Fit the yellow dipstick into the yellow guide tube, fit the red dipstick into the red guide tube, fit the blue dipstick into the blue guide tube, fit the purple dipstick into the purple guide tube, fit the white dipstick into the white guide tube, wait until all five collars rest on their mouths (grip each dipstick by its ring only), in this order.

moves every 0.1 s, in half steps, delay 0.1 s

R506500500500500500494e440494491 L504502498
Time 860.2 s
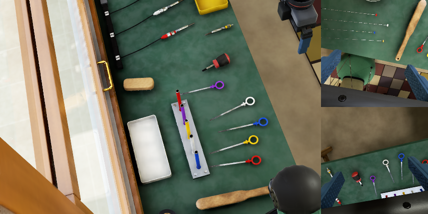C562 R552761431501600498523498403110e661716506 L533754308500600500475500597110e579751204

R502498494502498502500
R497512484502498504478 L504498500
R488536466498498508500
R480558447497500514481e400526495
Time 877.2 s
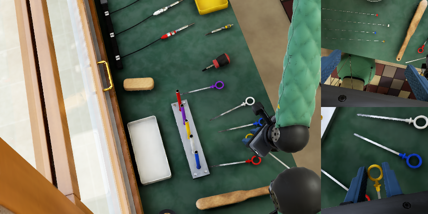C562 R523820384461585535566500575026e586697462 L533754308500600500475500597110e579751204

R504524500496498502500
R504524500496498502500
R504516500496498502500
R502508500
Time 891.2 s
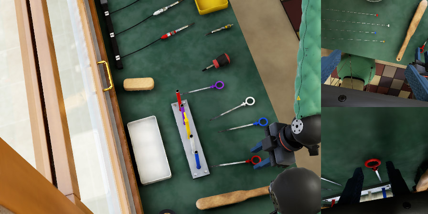C562 R525824368443582495509500400040e593728484 L533754308500600500475500597110e579751204

hold
hold
R502500500
R502492500
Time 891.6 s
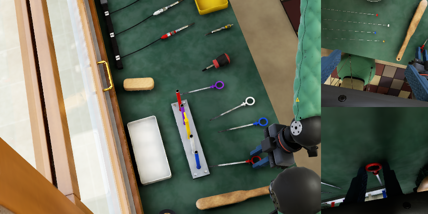C562 R525825368443582495509499400027e592728484 L533754308500600500475500597110e579751204

R504480502502500500500
R504454506508494500500
R502426510518482499500
R497404518534464498500e505430476
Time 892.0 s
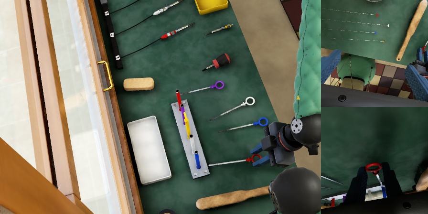C562 R525821369443582495510502401027e594726484 L533754308500600500475500597110e579751204

R491394526550446496500e509416470
R482392535560436495500e508410464
R474396541562432497500e510416465
R464398548562428497500e513428473
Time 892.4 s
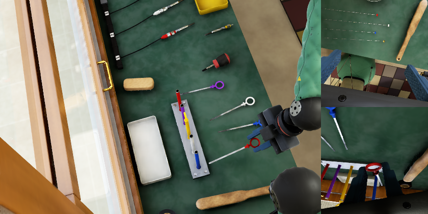C562 R524803373445583500537525411027e602714485 L533754308500600500475500597110e579751204

R460406552558428497500
R454410556554428500500
R451416558552428504500
R449422560552426506500
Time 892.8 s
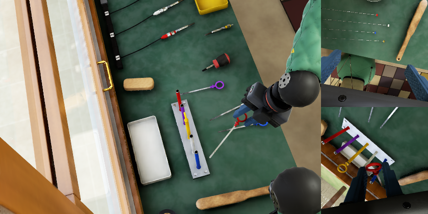C562 R516783382444583507573553457027e613706488 L533754308500600500475500597110e579751204

R445428561552426508500
R443434561552426510500e494490492
R439440561553424512500
R439450559553424514500e487478483
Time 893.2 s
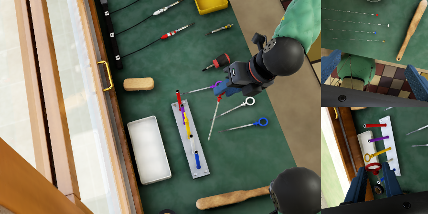C562 R503766395437578504576560527027e621708493 L533754308500600500475500597110e579751204

R437456557553422516500e485470479
R438464551555422520500e477476479
R440478543555426522500e463486478
R442490537555428522500e458468468
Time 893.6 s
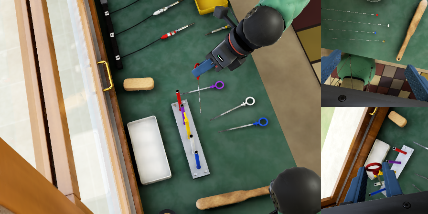C562 R489757406430571495539545580027e627711497 L533754308500600500475500597110e579751203

R447500526553430522500e456454460
R457504516551436522500
R470510507539452518500
R484508505525472513500
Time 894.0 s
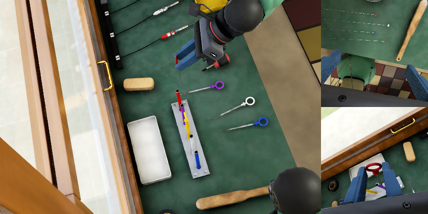C562 R478757411425564485495517598027e626711496 L533754308500600500475500597110e579751203

R496506504512486507500
hold
hold
hold
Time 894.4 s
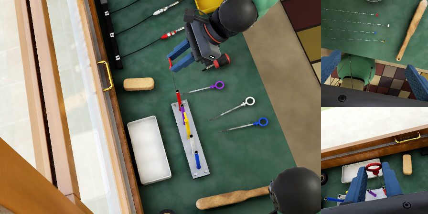C562 R474758411423561480476500597027e626711496 L533754308500600500475500597110e579751204

hold
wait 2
R508498506
hold
hold
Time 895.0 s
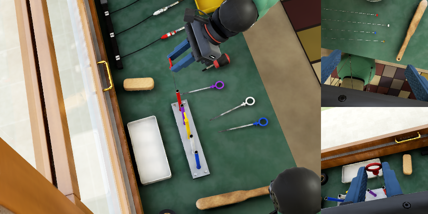C562 R474758412423561480476500597027e626711496 L533754308500600500475500597110e579751204

hold
R506502504502500500500
R508504506
R508506506
R508506506
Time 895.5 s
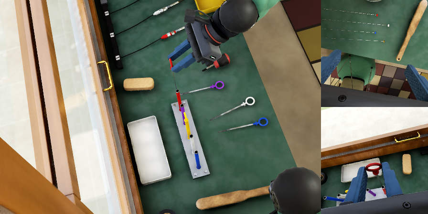C562 R474759412423561481475500597027e626711496 L533754308500600500475500597110e579751203

R506510506
R506512504
R506512504
R506508504502500500500
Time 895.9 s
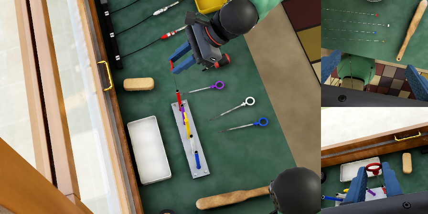C562 R474762412423561481475500597027e625713497 L533754308500600500475500597110e579751204

R506504506
hold
hold
hold
R506510506
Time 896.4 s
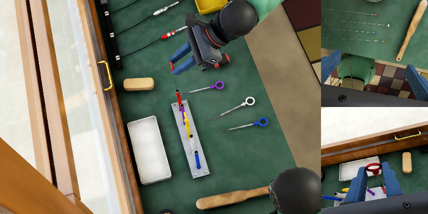C562 R474763412423561481475499597027e625713497 L533754308500600500475500597110e579751203

R506524506
R508540506
R506548506
R506560506
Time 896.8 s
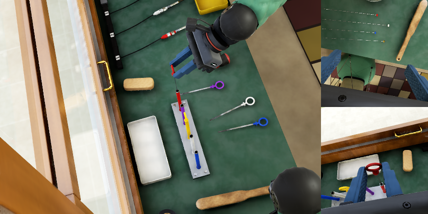C562 R474769412423561481475499597027e624715497 L533754308500600500475500597110e579751204

R506562506
R508564506e439496471
R508560506e439496471
R506552508e438486467
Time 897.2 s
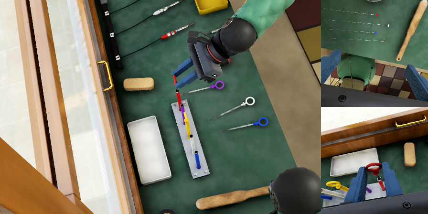C562 R474782412423561481475499597027e622721498 L533754308500600500475500597110e579751204

R506540508e440478465
R506526506500502500500e442476465
R506516506e446468464
R506506508
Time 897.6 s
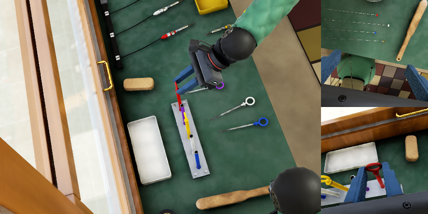C562 R474790412423561481476499597027e620726499 L533754308500600500475500597110e579751203

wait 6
R506496508
hold
hold
hold
R506498508500500500515
R506498508500500500508
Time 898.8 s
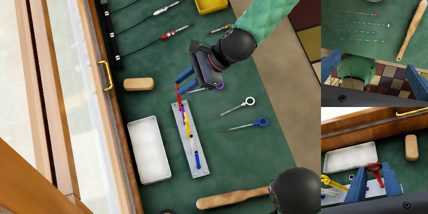C562 R474790412423561481476499597027e620727499 L533754308500600500475500597110e579751203

hold
hold
R512496509
R527496513502502500500
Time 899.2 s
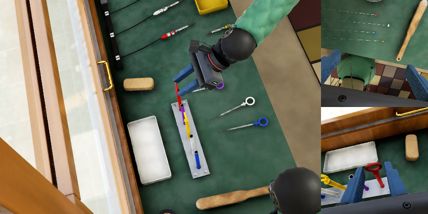C562 R474791412423561481475500597035e620727500 L533754308500600500475500597110e579751203

R553496516496510498500
R581498522486526497500e511564520
R595504514474546495500e505612524
R592512506460564496500e488560505
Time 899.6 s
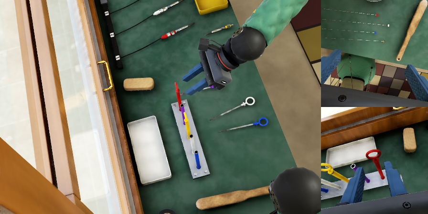C562 R481790412423562482479502598035e626739505 L533754308500600500475500597110e579751204

R584516500452576494500e469450483
R576514491448580494500e453384474
R567514487450578496505 L504500496
R567520485446580498500
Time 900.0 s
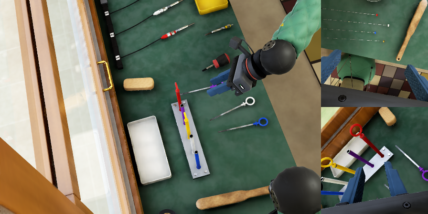C562 R497793411422562499523530593035e628759508 L533754308500600500475500597110e579752203

R567524485446578498500
R569524485440580499500
R573524483436584501500 L502498502
R573526481432584503500
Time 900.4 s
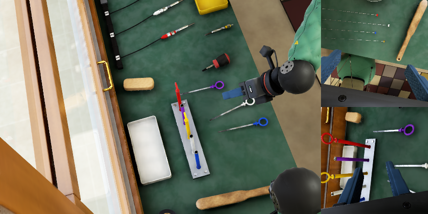C562 R512797407428567518568561541040e623746505 L533754308500600500475500597110e579751203

R573530481430584501500
R569534483428578501500
R567536483424578501500e482504493
R561536485422574500500
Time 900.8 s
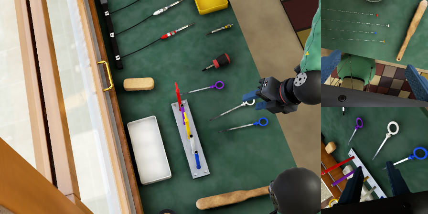C562 R526803403439576522569564467040e621746504 L533754308500600500475500597110e579751203

R551536488420572496500
R540534490424564493500
R528530495432556493500
R516524497448542492500
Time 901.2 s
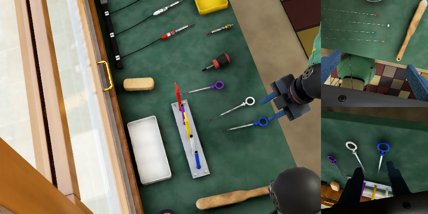C562 R536811400448585505537528411040e630764509 L533754308500600500475500597110e579751204

R508516500466526494500
R504506500482512497500
hold
hold
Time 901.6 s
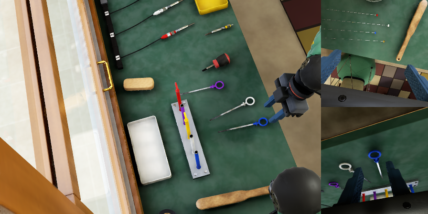C562 R538814399451587493517502401040e638776510 L533754308500600500475500597110e579751203

R504500500
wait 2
R502502498
R502502496
hold
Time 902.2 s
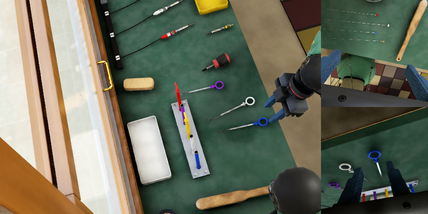C562 R538814399451587492517500401040e638776510 L533754308500600500475500597110e579751204

R504500500
hold
hold
R502506500
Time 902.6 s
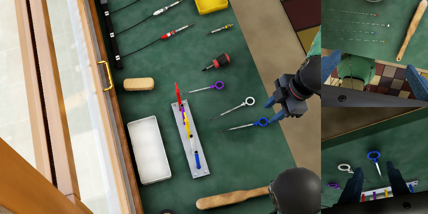C562 R538815399451587492517500401040e638775510 L533754308500600500475500597110e579751203

R498514498
R492526498
R486534497
R484540497
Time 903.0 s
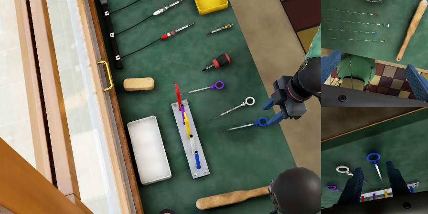C562 R536817399451587492517500401040e636773510 L533754308500600500475500597110e579751203

R488538499
R494530500
R500518502498500500460
R504508502
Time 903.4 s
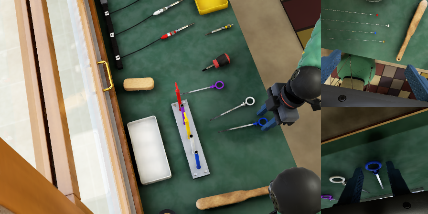C562 R533825398451587492517500401040e633768509 L533754308500600500475500597110e579751204

hold
hold
R504496500
R502482500
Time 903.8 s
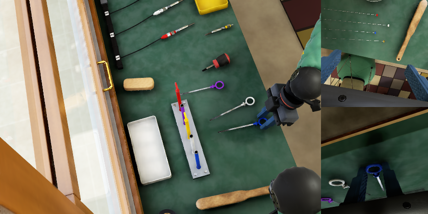C562 R533826398451587492516500401027e633769509 L533754308500600500475500597110e579751203

R502464500504494502500
R498436496516478503500
R494414490528460507500
R485402483543438512500e425378469
